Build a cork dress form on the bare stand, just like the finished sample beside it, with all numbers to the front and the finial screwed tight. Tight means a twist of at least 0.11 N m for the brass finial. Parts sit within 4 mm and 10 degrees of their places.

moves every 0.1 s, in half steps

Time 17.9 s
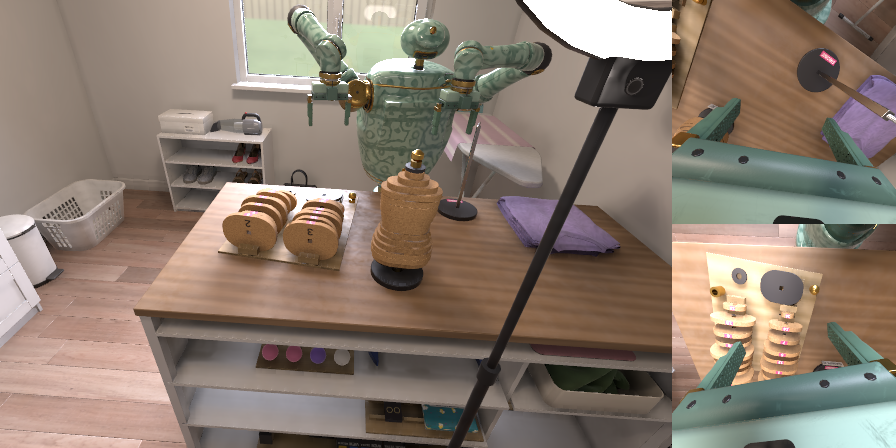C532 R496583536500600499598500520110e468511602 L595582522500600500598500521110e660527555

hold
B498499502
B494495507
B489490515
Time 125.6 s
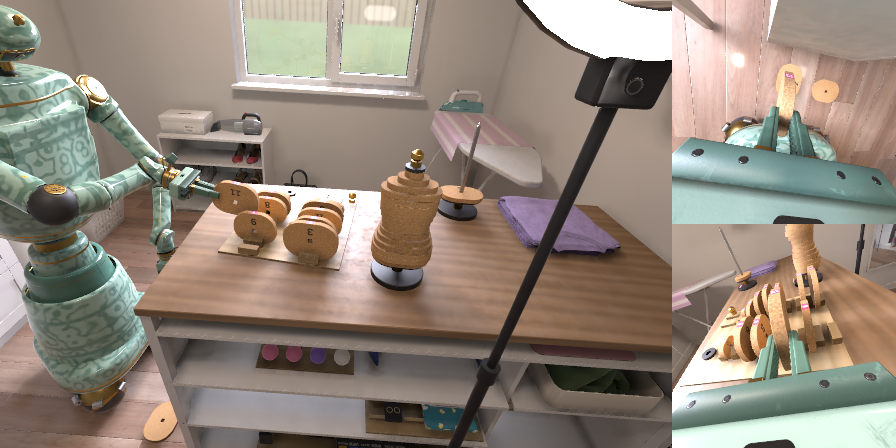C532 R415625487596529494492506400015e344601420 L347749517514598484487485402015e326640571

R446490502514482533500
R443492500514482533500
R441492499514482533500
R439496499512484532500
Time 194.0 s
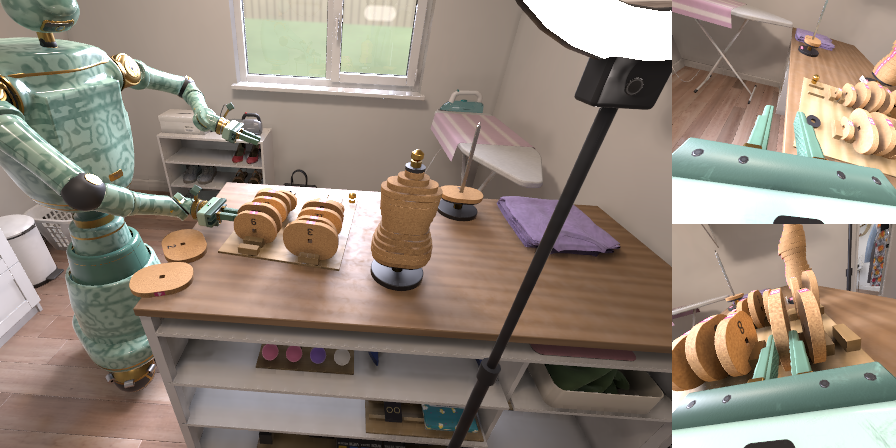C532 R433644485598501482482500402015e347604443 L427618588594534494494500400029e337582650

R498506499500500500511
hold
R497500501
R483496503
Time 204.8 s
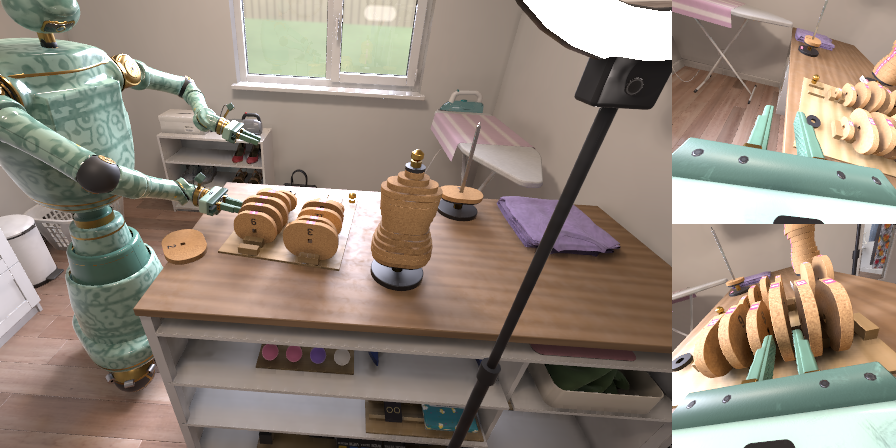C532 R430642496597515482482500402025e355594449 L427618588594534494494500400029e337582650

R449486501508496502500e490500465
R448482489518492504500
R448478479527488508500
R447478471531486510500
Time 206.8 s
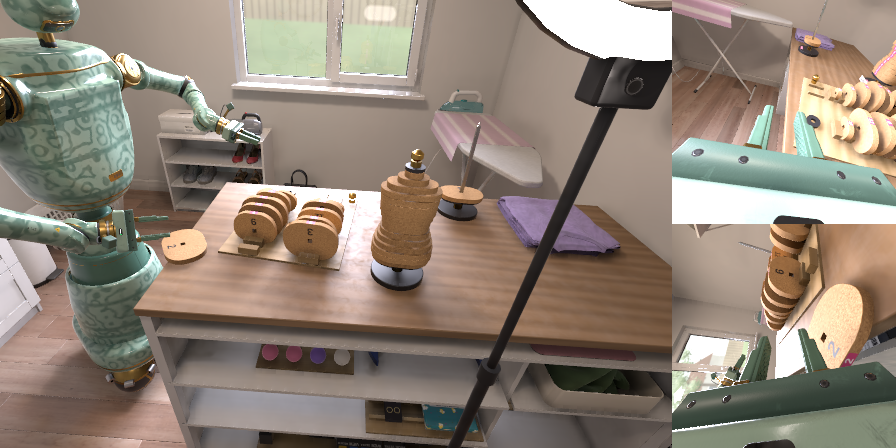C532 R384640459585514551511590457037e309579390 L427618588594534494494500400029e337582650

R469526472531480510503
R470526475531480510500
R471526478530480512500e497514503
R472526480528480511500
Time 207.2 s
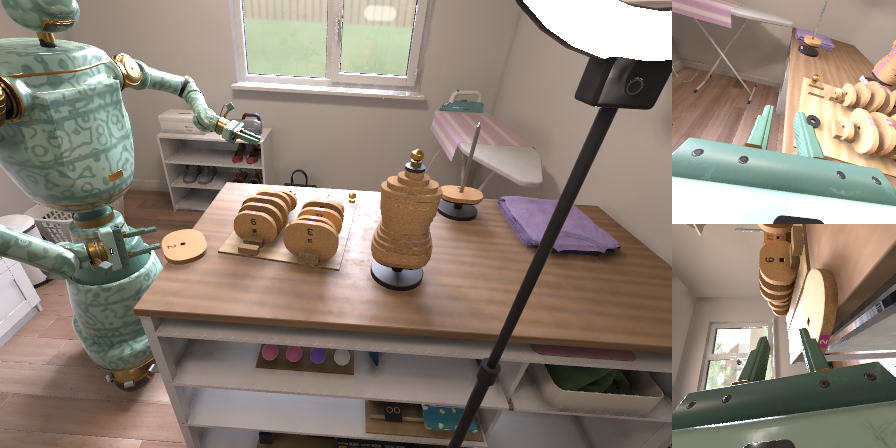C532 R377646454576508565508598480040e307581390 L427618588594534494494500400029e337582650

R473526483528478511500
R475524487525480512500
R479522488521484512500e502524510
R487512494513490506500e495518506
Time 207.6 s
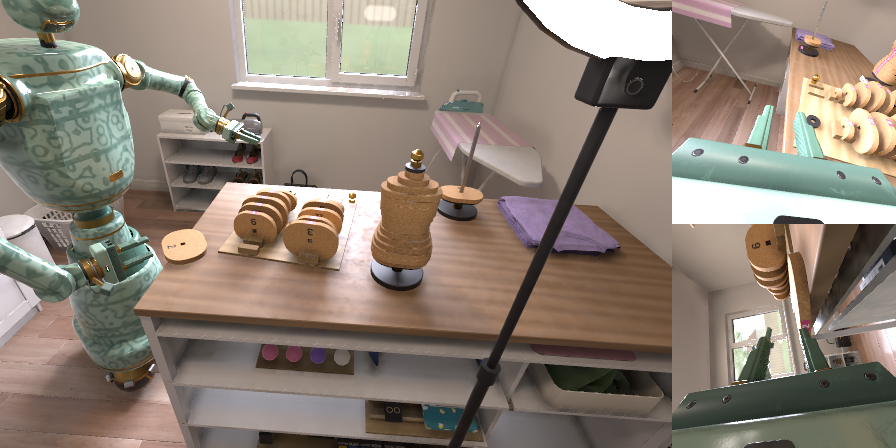C532 R372651450566501575501600498040e308585392 L427618588594534494494500400029e337582651

hold
R500498500
hold
hold
L500500500497500501500
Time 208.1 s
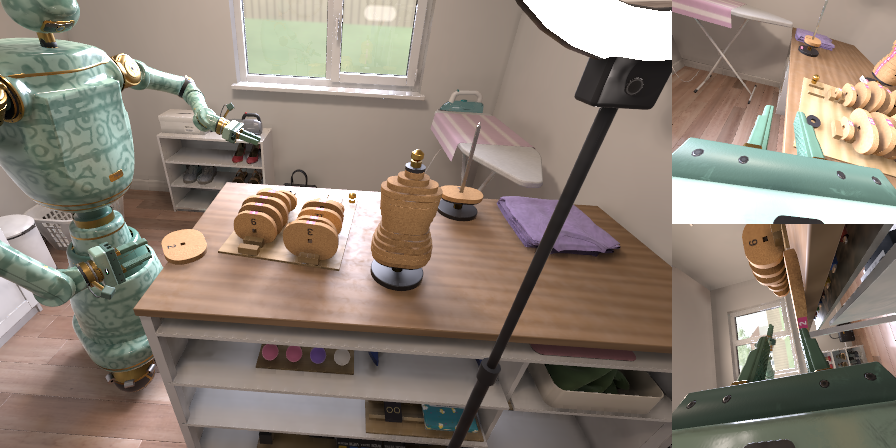C532 R371652450564500576500600500040e308586393 L427618588594534494494500400029e337582650

L503502499492496503500
L508504497485492504500
L511508494475490506500e510508492
L515510491465486508500e516508490
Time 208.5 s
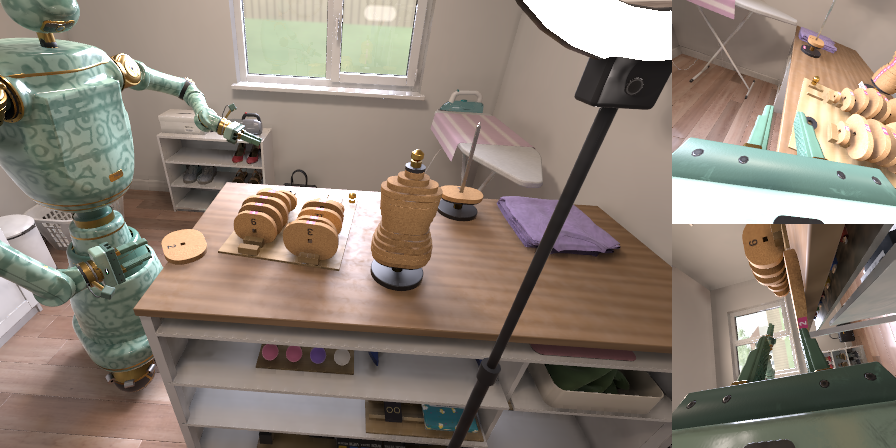C532 R371652450565500576500600500040e308586393 L429620588593537495499488401029e338583649

L519512487458482509500e519512487
L524514482450480512500e524516482
L528514478442476515500e529516480
L529514469437474517500e534516474
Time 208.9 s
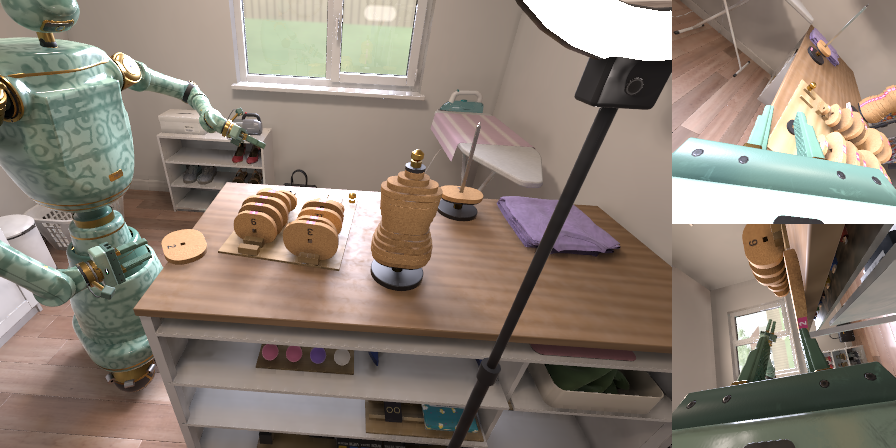C532 R371652450565500576500600500040e308586393 L434623584590542495516455412029e344587646

L533512462432470519500e540514470
L534508454426468521500e544510465
L534504445423466524500e551508462
L534498434419462527500e555502457
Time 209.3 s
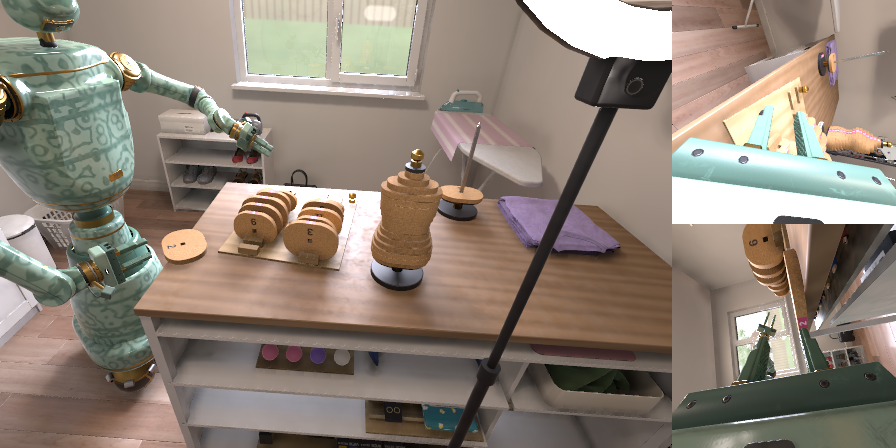C532 R371652450565500576500600500040e308586393 L441625574585551491542422454029e353589639

L536492426417460528500e559494452
L535482419416458530500e561486449
L531474413416456534500e563478445
L530462406417454537500e564468441
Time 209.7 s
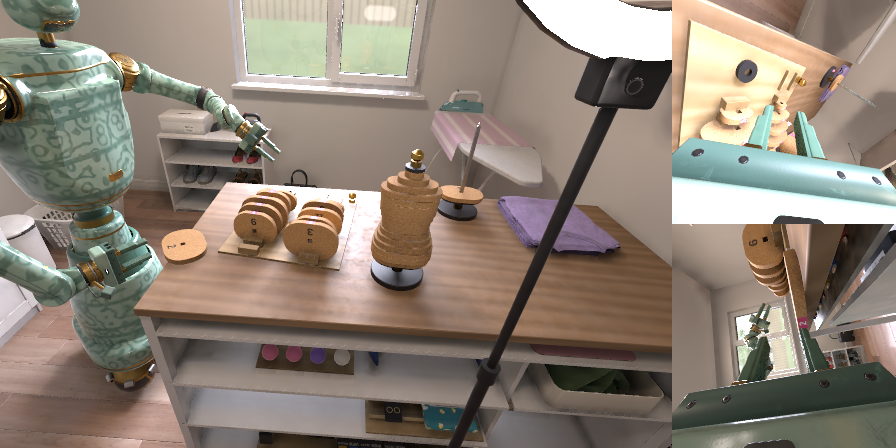C532 R371652450565500576500600500040e308586393 L449622558577561482563426521029e366587628

L526452404419454538500e561458438
L522444404423452539500e557448438
L517434405426450541500e554440435
L512428407431448541500e550432435
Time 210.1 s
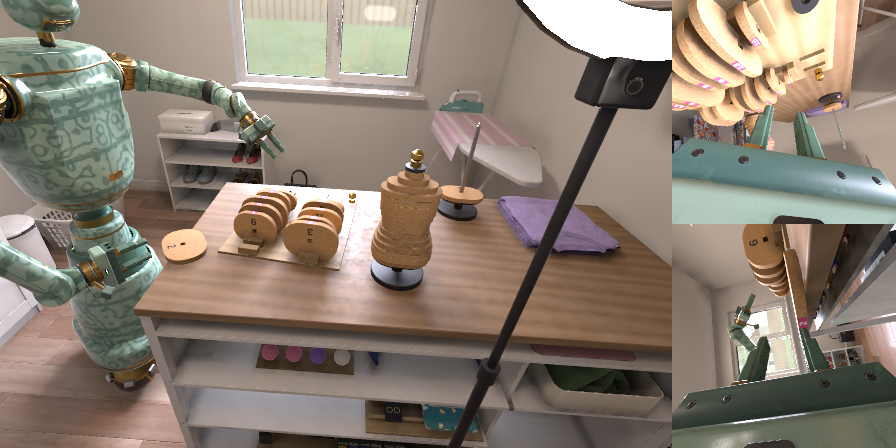C532 R371652450565500576500600500040e308586393 L455610537568567471559473576029e379577614

L508420411435448541500e543424436
L503412416438448540500e534420436
L496410421442448540500e524418438
L492406426445446539500e517414439
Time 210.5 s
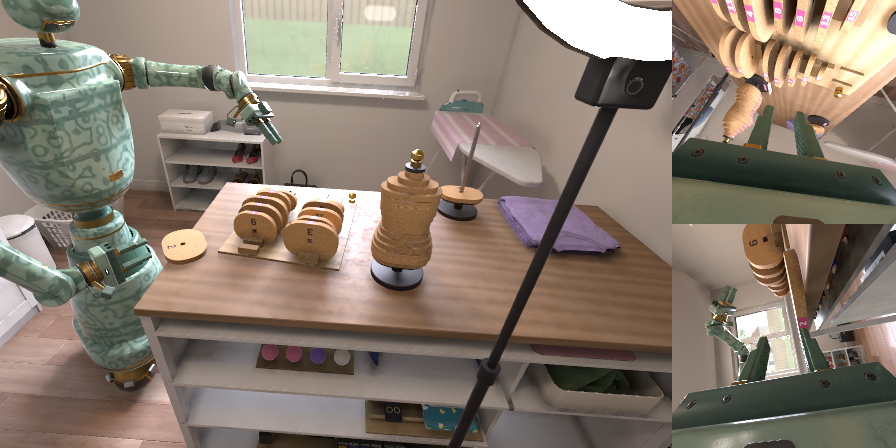C532 R371652450565500576500600500040e308586393 L456593519561571465524526594029e386560600

L490406431448446536500e509414442
L489404438452448533500e501416445
L485406447455450530500e494420451
L481410454459452527500e488422455
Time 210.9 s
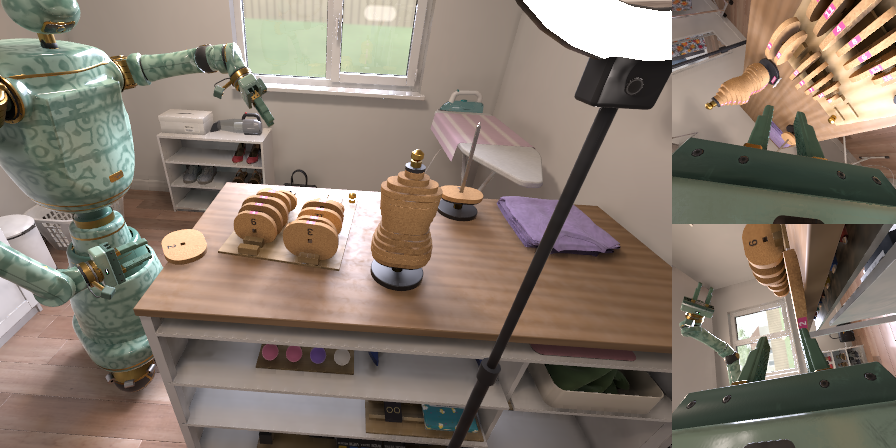C532 R371652450565500576500600500040e308587392 L454573505558572462479558578029e387542588

L480414458462456525500e482426459
L480418462465458524500e478432461
L479428468468462521500e480446467
L482430472470466517500e479452473
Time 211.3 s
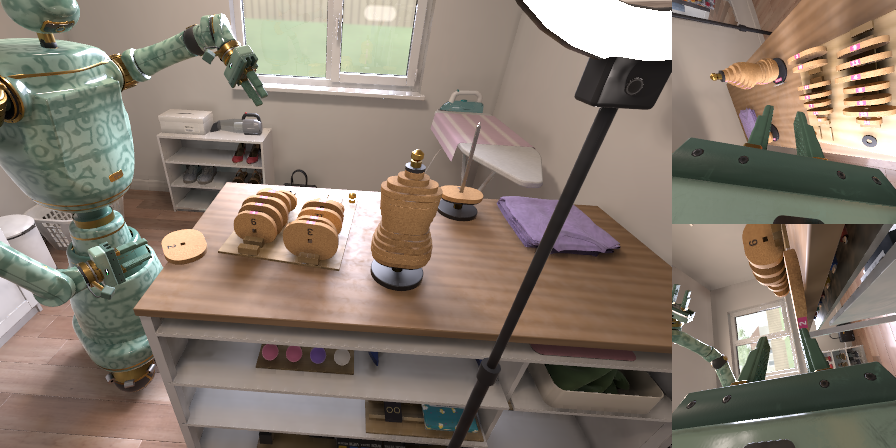C532 R371652450565500576500600500040e308586393 L450555497558572462447569549029e383528580

L481442478474470513500e480458476
L482450481480476511500e481464480
L487460485483482508500e483468484
L489470491488486508500
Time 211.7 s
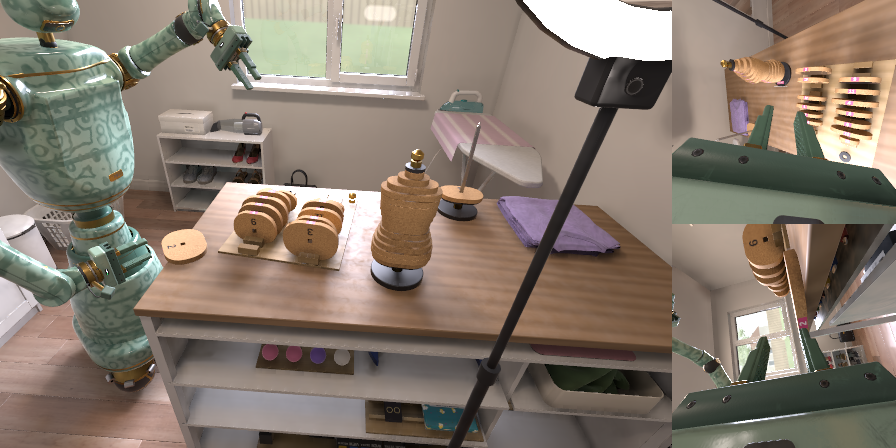C532 R371652450565500576500600500040e308586393 L447545492560570461434571527029e379520576

L492480494491490505500
hold
hold
hold
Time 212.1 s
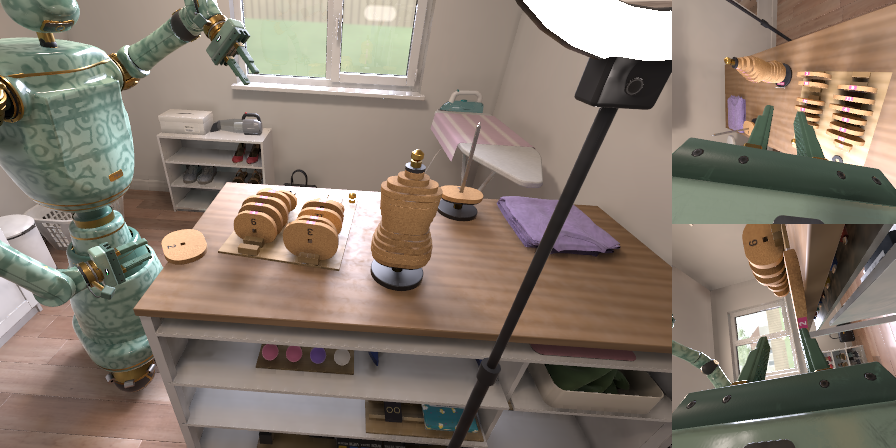C532 R371652450565500576500600500040e308586393 L446542491560570461432570521029e378518574

hold
hold
L498498504
hold
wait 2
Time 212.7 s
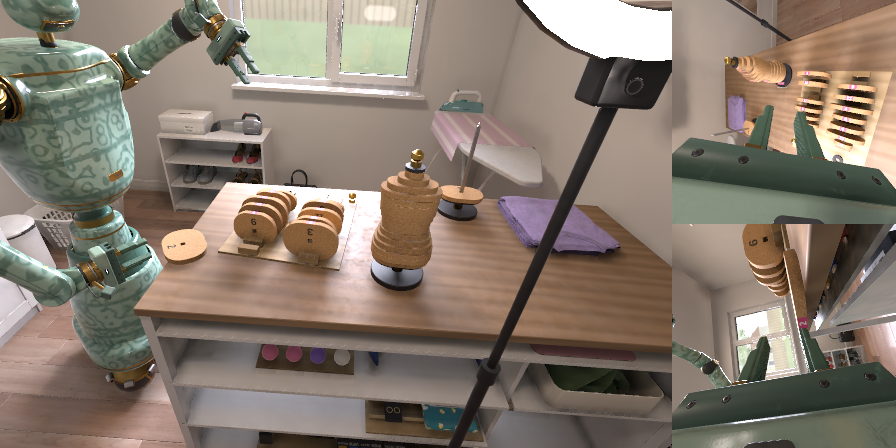C532 R371652450565500576500600500040e308586393 L446542492560570461432570521029e378518575

R506516507
R513532515500500500497
R517532521
R520524524500500500496
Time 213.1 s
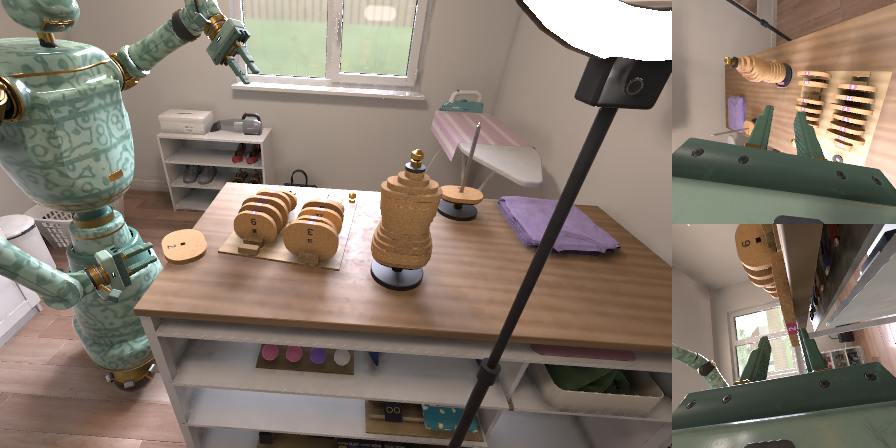C532 R373657453564499577500600501037e311591396 L446542492560570461432570521029e378518575

R522514528
R524508529497500501496
R524504529
R521502527
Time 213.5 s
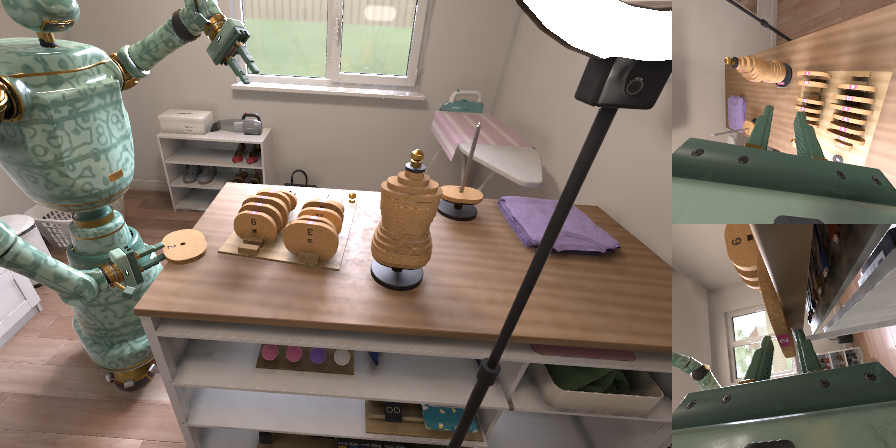C532 R379659459564500577500600500030e315594399 L446542492560570461432570521029e378518575

R512500517
hold
R500498500
hold
R500500500500500500470
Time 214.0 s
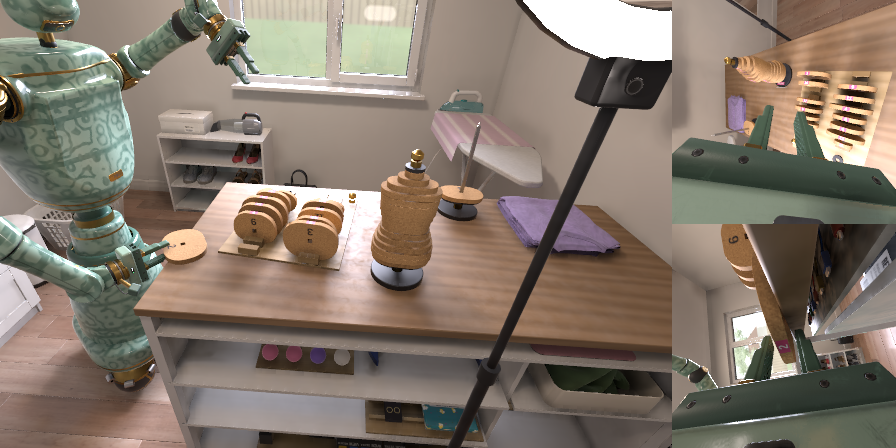C532 R380659461564500577500600500030e317594400 L446542492560570461432570521029e378518575

hold
hold
hold
R498490499
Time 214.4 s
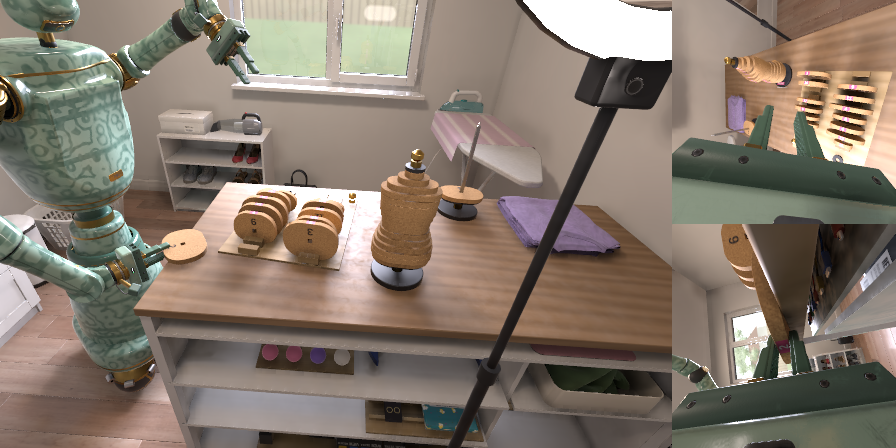C532 R380659461564500577500600500016e317595400 L446542492560570461432570521029e378518575

R499470502
R504454502501508498500
R505452504503520499500
R508452506503528499500 L497500501
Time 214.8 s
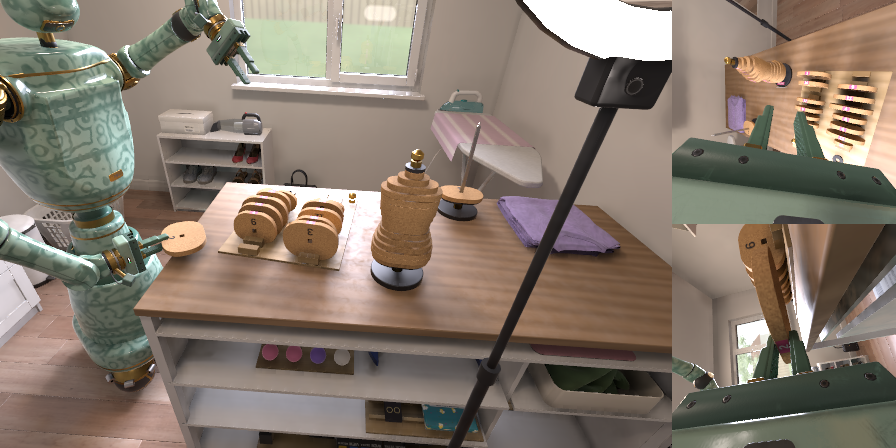C532 R381650461571500570500600500016e313590396 L446542492560570461432570521029e378518575

R510456507501534498500
R512456508501536498500
R512456508503538499500
R512454508501538498500e487510500
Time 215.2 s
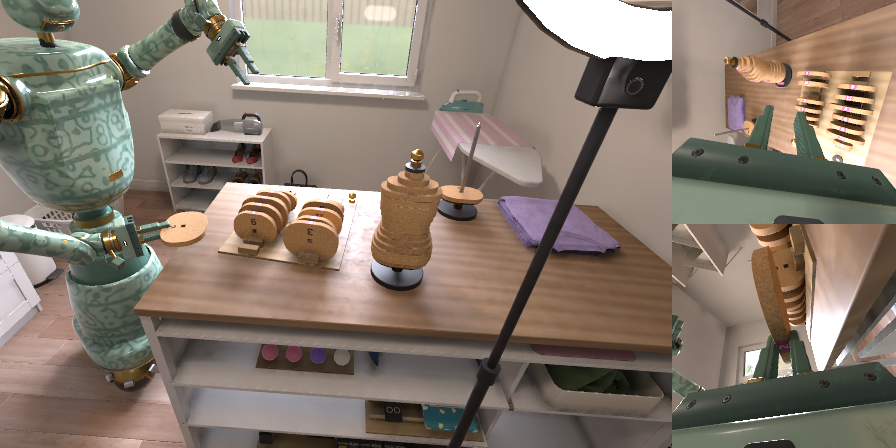C532 R384641463588499548501600501016e307590394 L446542492560570461432570521029e378518575

R512456508501538498500
R514454508501538498500
R515454507498538499500
R515454505498536499500
